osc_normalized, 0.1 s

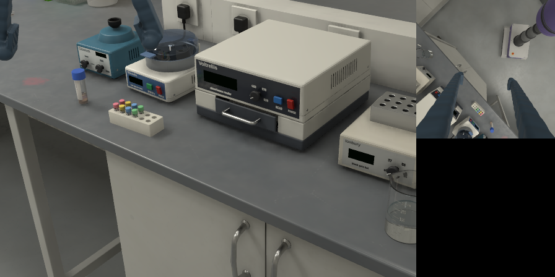R 486 -528 325, 2 -1 -100, 4 100 -1, 182. Camera -329 -662 621, 86 -5 -50, -8 -100 -5

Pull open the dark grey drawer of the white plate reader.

[0.059, -0.065, -0.079, -0.019, -0.044, -0.080, -0.85]
